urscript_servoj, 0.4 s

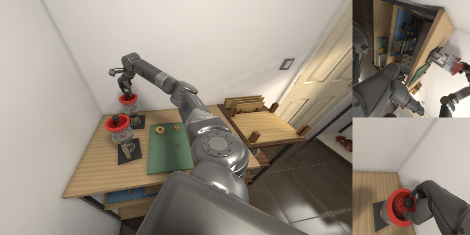R joints 77 56 -53 60 65 -72 8, 596 -517 1120, -1 0 -100, 99 -16 -1, 23, tips 13 20 124, 16 73 126, 7 43 71, -10 40 63, -21 39 57. L joints -18 29 -13 115 100 -59 78, 257 47 950, -4 -91 41, -30 41 86, 96, tips 15 12 123, 21 -106 124, 4 -106 125, -13 -107 122, -28 -104 102. Torso joints 379. Base. Head -63 41. Camera 29 -77 1480, 35 -68 -65, -89 -46 0
servoj([1.3412, 0.9783, -0.9176, 1.0500, 1.1285, -1.2612, 0.1321]) # right
rq_move(194) # right
set_thumb([0.013, 0.020, 0.124]) # right
set_index([0.016, 0.073, 0.126]) # right
set_middle([0.007, 0.043, 0.071]) # right
set_ring([-0.010, 0.040, 0.063]) # right
set_little([-0.021, 0.039, 0.057]) # right
servoj([-0.3154, 0.5016, -0.2345, 2.0095, 1.7425, -1.0298, 1.3644]) # left
rq_move(0) # left
set_thumb([0.015, 0.012, 0.123]) # left
set_index([0.021, -0.106, 0.124]) # left
set_middle([0.004, -0.106, 0.125]) # left
set_ring([-0.013, -0.107, 0.122]) # left
set_little([-0.028, -0.104, 0.102]) # left
set_torso([0.379])
set_base([0.000, 0.000, 0.0000])
set_head([-1.0970, 0.7072])

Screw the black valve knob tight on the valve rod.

servoj([1.3667, 0.9323, -0.8536, 0.8583, 1.3437, -1.2845, -0.3971]) # right
rq_move(192) # right
set_thumb([0.014, 0.020, 0.124]) # right
set_middle([0.007, 0.043, 0.074]) # right
set_ring([-0.010, 0.040, 0.066]) # right
set_little([-0.021, 0.039, 0.060]) # right
set_base([0.000, 0.000, -0.0001])
